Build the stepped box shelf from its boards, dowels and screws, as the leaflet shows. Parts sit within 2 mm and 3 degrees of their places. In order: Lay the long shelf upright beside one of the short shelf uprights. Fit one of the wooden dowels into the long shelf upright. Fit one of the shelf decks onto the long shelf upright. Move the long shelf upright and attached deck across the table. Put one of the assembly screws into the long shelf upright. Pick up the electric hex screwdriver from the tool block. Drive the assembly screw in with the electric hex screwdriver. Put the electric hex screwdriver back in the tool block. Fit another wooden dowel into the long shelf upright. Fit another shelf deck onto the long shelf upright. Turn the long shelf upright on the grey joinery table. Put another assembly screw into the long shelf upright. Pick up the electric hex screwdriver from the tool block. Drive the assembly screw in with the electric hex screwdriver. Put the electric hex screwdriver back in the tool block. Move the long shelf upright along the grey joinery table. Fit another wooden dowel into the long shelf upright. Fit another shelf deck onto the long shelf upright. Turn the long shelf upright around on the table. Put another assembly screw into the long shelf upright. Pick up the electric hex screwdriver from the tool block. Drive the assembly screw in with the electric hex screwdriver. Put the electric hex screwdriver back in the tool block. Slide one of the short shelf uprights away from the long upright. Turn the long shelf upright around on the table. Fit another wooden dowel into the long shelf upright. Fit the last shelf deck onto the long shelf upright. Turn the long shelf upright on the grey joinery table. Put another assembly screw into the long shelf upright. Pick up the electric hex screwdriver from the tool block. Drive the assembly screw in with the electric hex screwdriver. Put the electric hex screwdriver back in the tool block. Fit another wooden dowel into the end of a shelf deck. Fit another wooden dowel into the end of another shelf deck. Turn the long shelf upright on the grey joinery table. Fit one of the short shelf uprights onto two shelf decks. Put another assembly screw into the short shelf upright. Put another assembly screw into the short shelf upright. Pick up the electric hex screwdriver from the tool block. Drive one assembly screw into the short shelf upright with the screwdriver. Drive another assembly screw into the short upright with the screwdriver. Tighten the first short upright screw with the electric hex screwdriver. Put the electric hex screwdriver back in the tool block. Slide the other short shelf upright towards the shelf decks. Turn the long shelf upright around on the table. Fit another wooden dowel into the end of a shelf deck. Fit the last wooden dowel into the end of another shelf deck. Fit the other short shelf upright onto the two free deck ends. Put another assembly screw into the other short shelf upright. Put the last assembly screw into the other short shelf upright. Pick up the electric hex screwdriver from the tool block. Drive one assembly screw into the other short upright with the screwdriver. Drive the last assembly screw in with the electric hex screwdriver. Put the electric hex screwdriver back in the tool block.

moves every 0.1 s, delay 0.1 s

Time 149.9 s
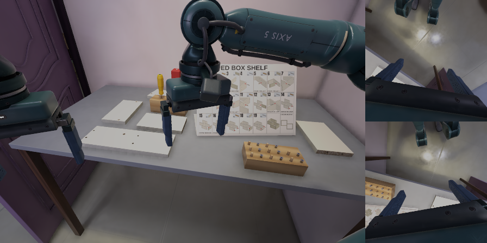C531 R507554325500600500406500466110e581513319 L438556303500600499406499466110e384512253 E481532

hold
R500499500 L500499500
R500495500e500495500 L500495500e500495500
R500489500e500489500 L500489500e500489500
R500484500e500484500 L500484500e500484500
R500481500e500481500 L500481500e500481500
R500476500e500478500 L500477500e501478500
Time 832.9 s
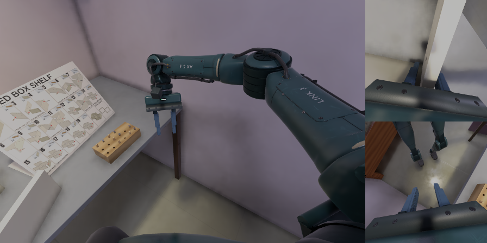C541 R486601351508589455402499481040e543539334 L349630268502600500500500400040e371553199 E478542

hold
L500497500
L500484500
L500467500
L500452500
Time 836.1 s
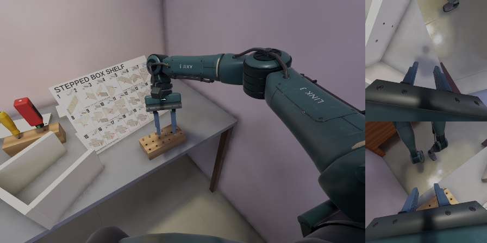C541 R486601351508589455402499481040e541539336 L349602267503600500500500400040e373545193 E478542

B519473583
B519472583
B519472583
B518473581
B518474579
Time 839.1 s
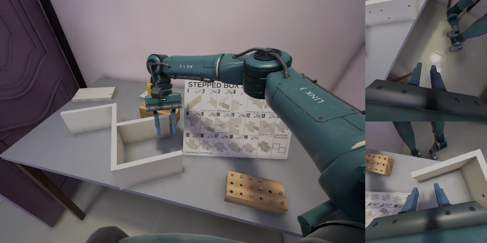C541 R486601351508589455402499481040e543539334 L389596286541588523505523403023e371547197 E478542

L559489522504500483500
L559489521502500484500
L559490520501500485500e502519523
L559490518500500485500e503518524
L559490518499499486500
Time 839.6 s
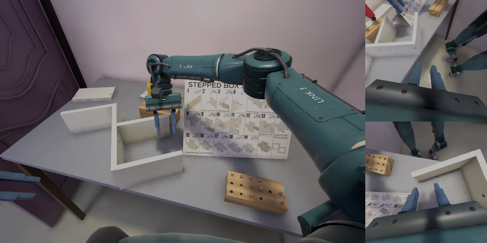C541 R486601351508589455402499481040e543539334 L418591296563573527512525404023e371557207 E478542

L558492517498499487500
L559493516497499488500
L559495516495499489500
L559496515495499490500
L558499515494498491500
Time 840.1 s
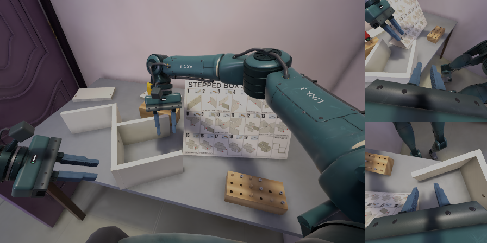C541 R486601351508589455402499481040e543539334 L453587306579556524519515403023e376569225 E478542

L558501514493497493500
L557504514492497495500
L557506514492496496500
L556510515492495498500
L555513515492495500500
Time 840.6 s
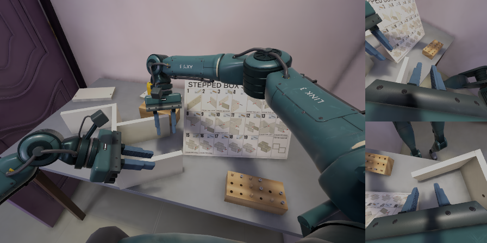C541 R486601351508589455402499481040e543539334 L482588313583551521525501403023e389578246 E478542

L554517516493493502500
L553521517494492504500
L551524517495491505500
L549527518496490506500
L547531520497489507500
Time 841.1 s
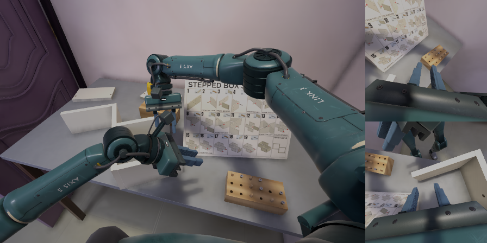C541 R486601351508589455402499481040e543539334 L514599323578558525538489408023e409582265 E478542

L545533520499489509500
L545534515501493510500
L544534510503497510500
L536528505503500508500
L525520502502502507500
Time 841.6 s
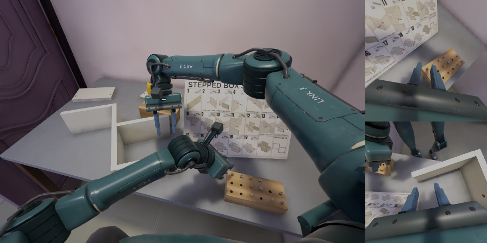C541 R486601351508589455402499481040e543539334 L539615330564569534549497413023e436584274 E478542

L512512501
hold
hold
hold
hold
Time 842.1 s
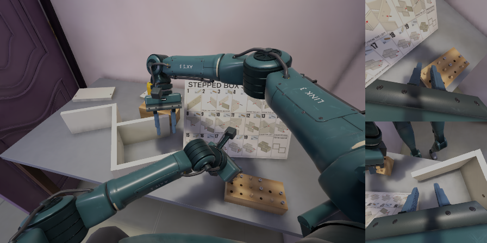C541 R486601351508589455402499481040e543539334 L544619331562571534548500412023e445584276 E478542

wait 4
L501509499
L502517497
L502517497500501501500
L501513499
L500512500
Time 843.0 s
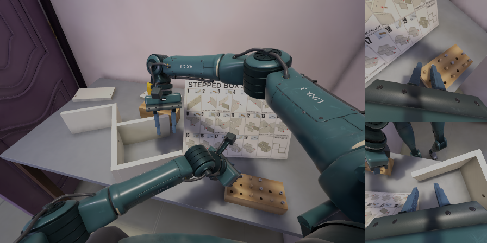C541 R486601351508589455402499481040e543539334 L544624330561571534548500412023e446585274 E478542

L500511500
L500507500
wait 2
L500500500
hold
L500500500500500500477
hold
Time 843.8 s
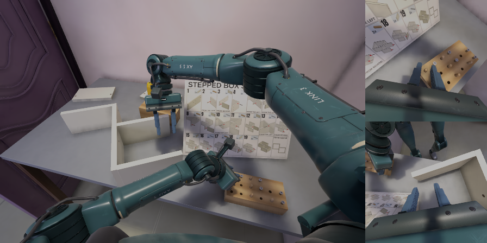C541 R486601351508589455402499481040e543539334 L544629330561572533547501412023e446587273 E478542

hold
hold
hold
hold
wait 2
L500492500
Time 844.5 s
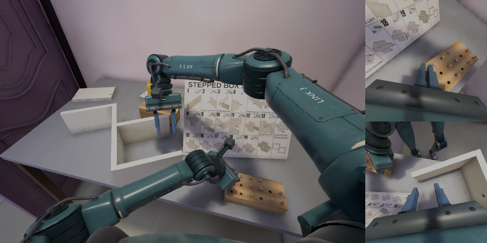C541 R486601351508589455402499481040e543539334 L544629330561572533547501412006e446587273 E478542

L500484500
L500480500
L500480500
L500481500
L500483500
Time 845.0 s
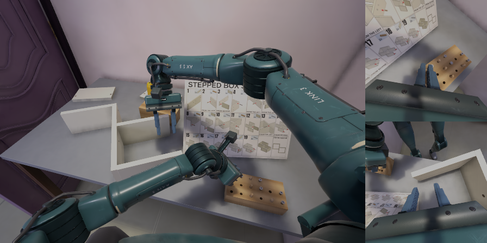C541 R486601351508589455402499481040e543539334 L544621330561572534547501412006e445584275 E478542

L500490500
hold
hold
L500500500
L498499499
L489493494
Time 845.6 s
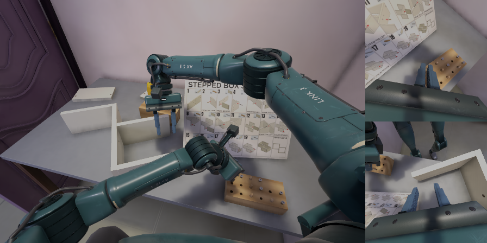C541 R486601351508589455402499481040e543539334 L544617330561572533547501412006e445583276 E478542

L477485488
L466478482
L459475478
L456474476
L455474476
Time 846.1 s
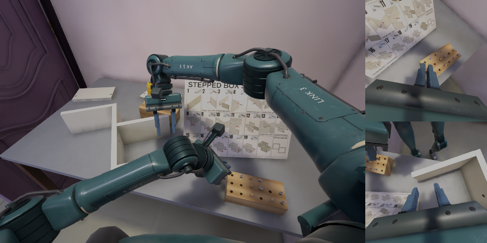C541 R486601351508589455402499481040e543539334 L531608323561572534548501412006e430583274 E478542

L455474476
L454474476500500500500
L454475475
L454475475
L454476475
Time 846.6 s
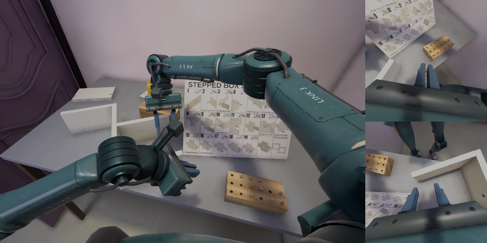C541 R486601351508589455402499481040e543539334 L506594309561571534548501412006e406579265 E478542

L454476475
L453476475
L453477475
L453477475
L453477475e465472448
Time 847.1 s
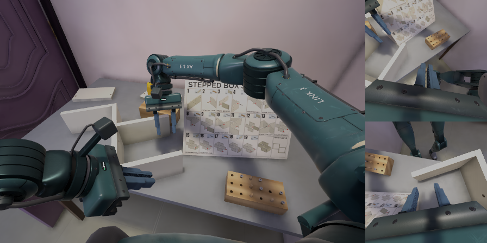C541 R486601351508589455402499481040e543539334 L484582297561571534548501412006e384569248 E478542

L453478475500501500500e470469441
L452478476
L452479476
L453479474
L453479474
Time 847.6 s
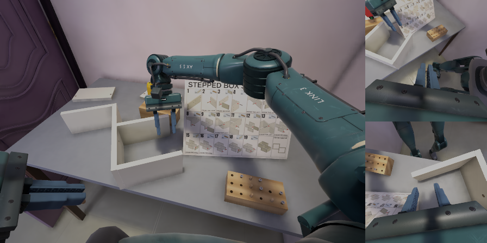C541 R486601351508589455402499481040e543539334 L456569282561571534548501412006e370553215 E478542

L452479474
L452480475
L454481477500500500500e526457446
L462484481
L472488486
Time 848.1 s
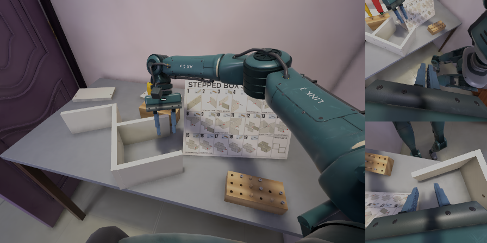C541 R486601351508589455402499481040e543539334 L433559269561571534548501412006e378527178 E478542

L485494492
hold
hold
hold
hold
R496502498504506496500 L499509510496494496500
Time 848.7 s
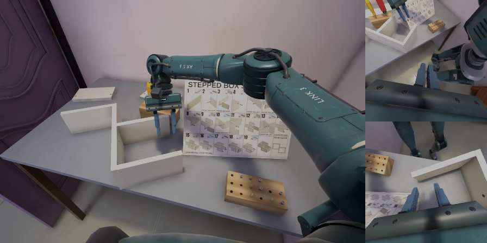C541 R486601351508589455402499481040e543539334 L423555264561571534548500412006e382524171 E478542

R492504497508513491500 L498518522490488491500
R488505496511520488500 L496526532486483487500
R486505497514524487500 L494531538484479485500
R486504497516526488500 L494534541482477484500
R485503498517527490500 L493535543482477484500
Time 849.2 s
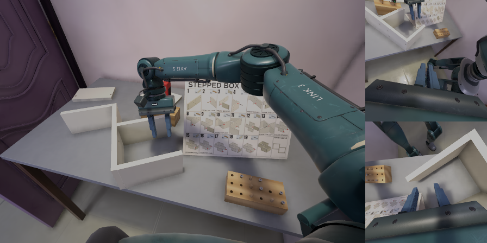C541 R482602349511593465401514504040e541536333 L422564274565567535562479424006e375532183 E478542

R485502500516529493500 L492536544482477484500
R484501500516529496500 L492537544482477483500
R484499501516529498500 L493537544482477483500
R484499502516530500500e490485497 L493536545482477484500
R483498503515530502500e492485496 L494536546482477484500
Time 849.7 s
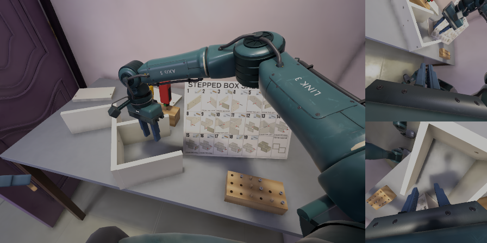C541 R473604349512599490423516562040e536530332 L418585300570558542571435473006e371553202 E478542

R483498504514530503500 L495536546482477484500
R482498504513530505500 L496536546482477484500e508521536
R482497505512531507500 L497535547482477484500e511520537
R482497505511531509500 L498534547482477484500e514520537
R481497506511530510500 L500534547481477484500
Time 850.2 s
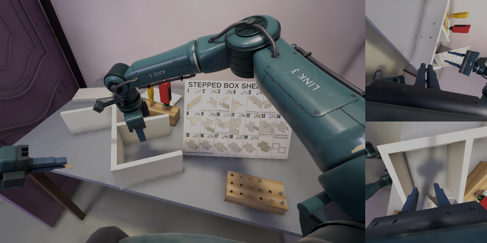C541 R464602351505599511470491595040e531524330 L416605324567553552547416525006e375567222 E478542

R481498506510530511500 L501532547481477484500
R481498506509530512500 L503531547482477484500
R481498507509530513500 L506529547482477484500
R481498508508529514500 L508527545483478485500
R481499508507529515500 L507521537486482488500
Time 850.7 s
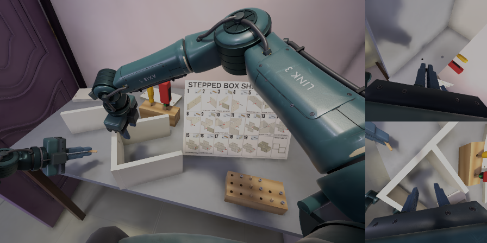C541 R453601354496596529529474592040e526522328 L418623349560553560502424565006e386576244 E478542

R480499508506529516500 L506515527490486491500
R480500508505529517500 L503507514494492496500
R480501508505529517500 L500502505498497499500
R480502509505528517500
R481502509504526517500 L500499500
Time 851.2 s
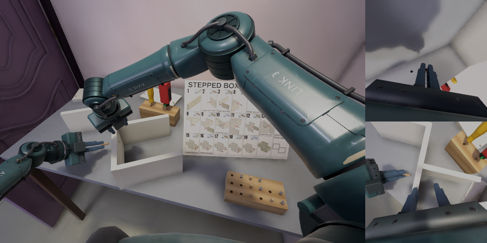C541 R443601358487589544578482560040e519523325 L420630361555555563478437574006e394578255 E478542

R485502508503522515500
R489502506503516511500
R494501503502508505500
hold
hold
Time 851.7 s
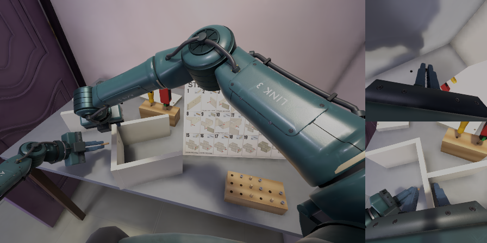C541 R435602362484583553596499529040e513527323 L420629361555555563478437574006e394578255 E478542

R500500500500500500500
R500500500
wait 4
R500512499501500501500
R499525499
R499534498
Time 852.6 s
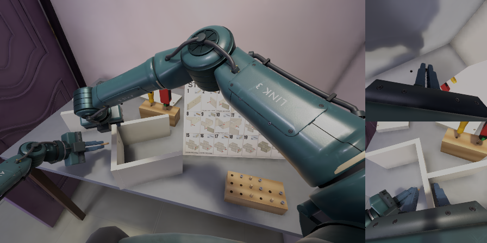C541 R435602362484583554596500529040e512528323 L420629361555555563478437574006e394578255 E478542

R500535499e498527500
R501532500
R500525500
R499514499e501513499
R500505499501499500500
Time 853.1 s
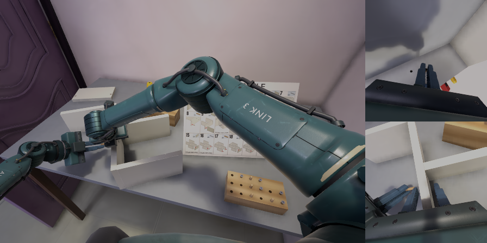C541 R435620362484583554596500528040e510540322 L420629361555555563478437574006e394578255 E478542

hold
hold
hold
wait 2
R499499500
hold
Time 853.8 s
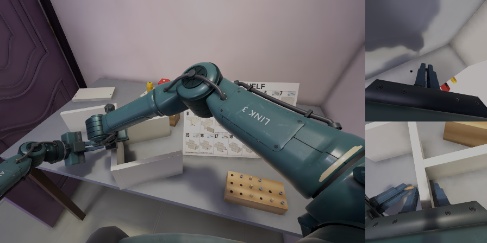C541 R435622361483582554596500529040e510542322 L420629361555555563478437574006e394578255 E478542

hold
hold
R500500500500500500460
hold
hold
hold
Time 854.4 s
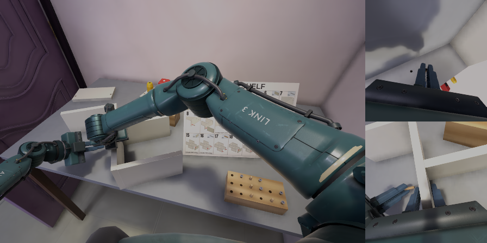C541 R435622361483582554596500529028e510542322 L420629361555555563478437574006e394578255 E478542

hold
hold
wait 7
L504506494
L509512488
L511515486499501499500
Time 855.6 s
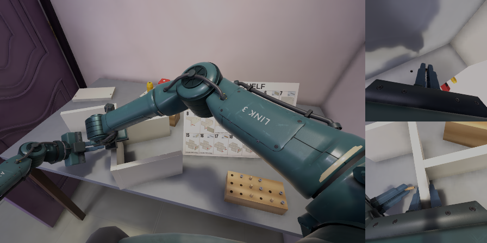C541 R435622361483582554596500529018e510542322 L421630360555555563478437574006e394578254 E478542

L511513488
L511508493
L511504498
L510500502
L508500502
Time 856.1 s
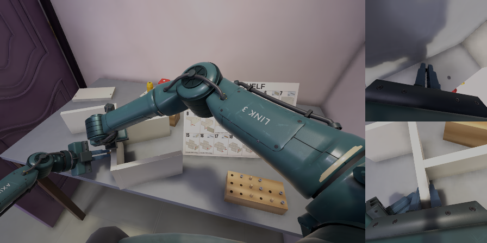C541 R435622361483582554596500529018e510542322 L426636356556555562478437575006e394581251 E478542

L505500501
hold
hold
hold
R498500500499500501500 L502500501
R497500499499500502500 L504500502
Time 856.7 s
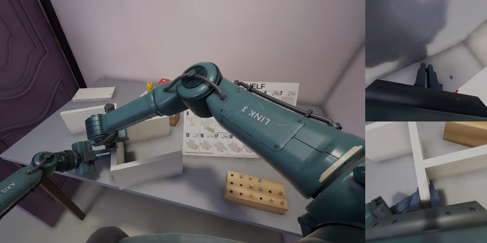C541 R435622361483582554596500529018e510542322 L429636356556555562478437575006e394581251 E478542

R495500499499500503500 L506500502
R493500498498500504500 L507501502500501499500
R492500498498500505500 L508501502
R491500497498500506500 L510501503
R490500496498500507500 L512501503
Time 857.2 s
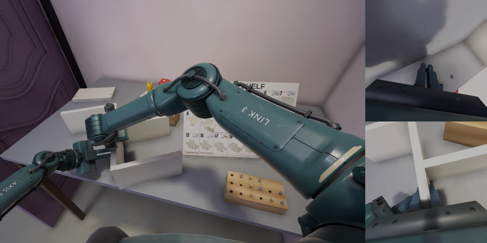C541 R435622362483582554596500529018e510542322 L430635357556555562478437575006e395581252 E478542

R489500496497500508500 L512501503
R488500495
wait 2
R491500496498499506500 L510502501
R494500496498499504500 L508502501
R497500497499499502500 L506502500500501499500
R499500498499499500500 L503502500
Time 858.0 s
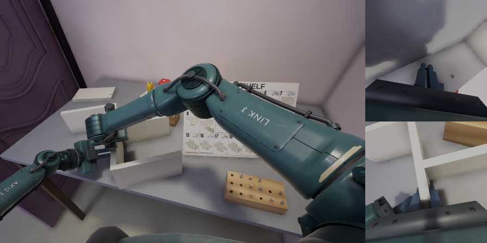C541 R435622362483582555596501528018e510542322 L431635357556555562478437575006e395581252 E478542

R502500499500499499500 L501502499500500500500
R504500499500499497500 L499502499
R504500500
hold
hold
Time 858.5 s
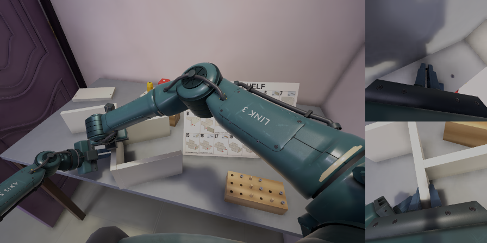C541 R435622362483582554596500529018e510542322 L431635357556554563478437574006e395581252 E478542

R502500500500500499500 L499502500
R500500499500500500522 L500502500499500500517
hold
hold
hold
hold
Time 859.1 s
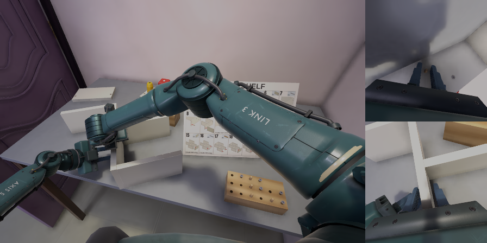C541 R435622361483582554596500529040e510542322 L431636357556555562478438575023e395581252 E478542

hold
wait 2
R500498500 L499499499
R500488500 L492497498
R500476500 L485493496
R500464501 L482486495
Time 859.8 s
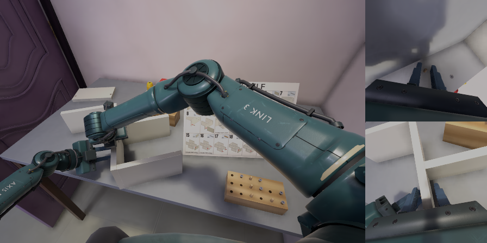C541 R435618361483582554596500529040e511541322 L429635356556555562478438575023e394581251 E478542

R500459501 L484480495
R500464500 L487480496
R500475500 L490485497
R500487500 L495492498
hold
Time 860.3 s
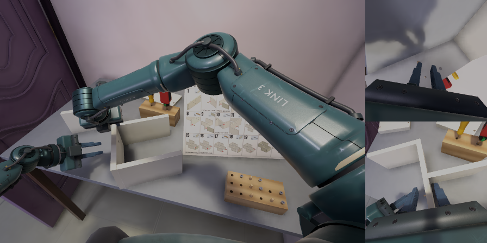C541 R435601362483582555596500529040e514530324 L422626354556555562478438575023e388576248 E478542

hold
hold
B502501502
L500500500 B508506507
B518512514
R498501501 B527518522
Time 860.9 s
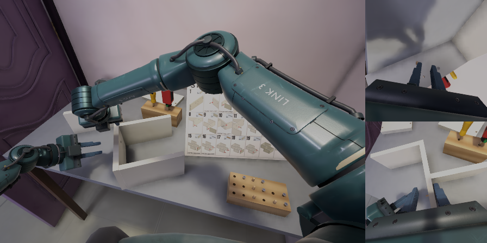C541 R435600361483582555596500529040e515529324 L421625354556555562478437575023e388576248 E478542

B535524529
B542529535
B547533539
B551536543
B553537545
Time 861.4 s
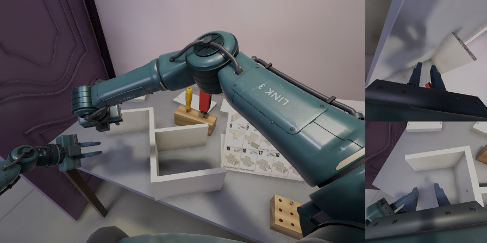C541 R435600361484582554596500529040e519529322 L422626354556555562478438575023e391576247 E478542

B553537545
B551537543
B549535541
B544531538
B538526533
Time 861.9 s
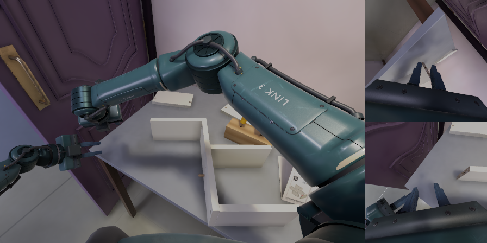C541 R435601361484582554596500529040e519529322 L422626354556555562478438575023e391576247 E478542

B531521526
B524516519
B515510512
hold
hold
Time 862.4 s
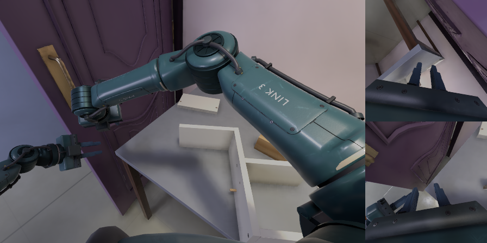C541 R435601361484582554596500529040e515529323 L422626354556555562478438575023e389576247 E478542

hold
hold
hold
hold
hold
hold
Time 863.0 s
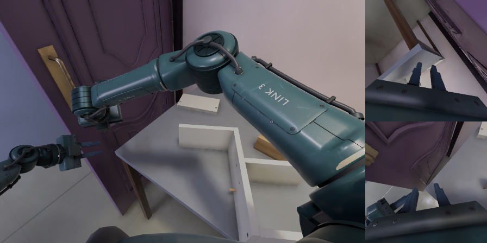C541 R435600361484582554596500529040e514529324 L422626354556555562478438575023e388576248 E478542

R515498507499495496540
R531496514499490492500
R545495522499486489500
R552497524498484487500
R556498526497484487500
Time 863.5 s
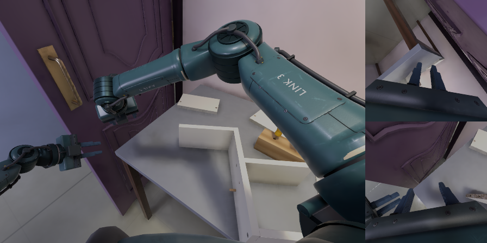C541 R449599369486585551589488544068e524526328 L422626354556555562478438575023e388576248 E478542

R557499526497485488500
R558501525497486488500e542493505
R558502523497487489500e539495503
R558503522497487489500e540498501
R559504521496487489500e536500500
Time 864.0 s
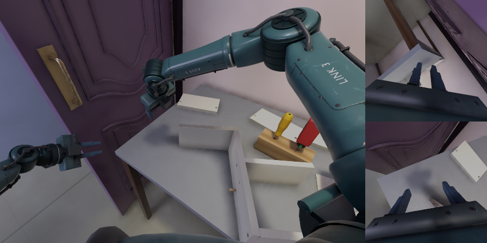C541 R480599382492590544570474566080e548522332 L422626354556555562478438575023e388576248 E478542

R559505519496487489500
R559505518496488490500
R560506516495488490500
R561506514495488491500
R561506513495488491500e533511493
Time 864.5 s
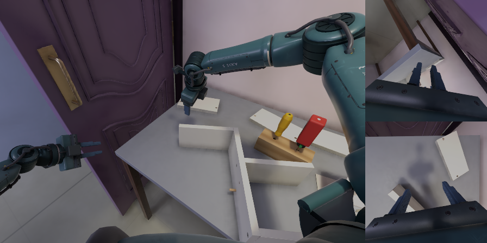C541 R512602392500594535547468583080e567524331 L422626354556555562478438575023e388576248 E478542

R562506511495488491500e531511492
R562507509494488492500
R562506507494488493500
R562506505494488493500
R562506504493488493500
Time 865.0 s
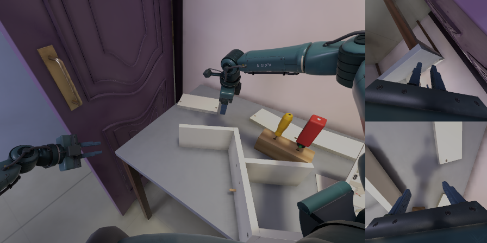C541 R543605398507596527525472593080e584528327 L422626354556555562478438575023e388576248 E478542

R562505501493488493500
R562505500493488494500
R563505498493488495500
R563504496493487495500
R562503494493487496500
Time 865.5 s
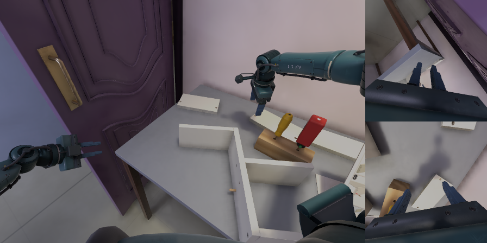C541 R580608398513598516498484599080e595532321 L422626354556555562478438575023e388576248 E478542

R562502493493488496500
R561502491493488497500
R559502490493488497500
R548501491494489498500
R535500493496492498500
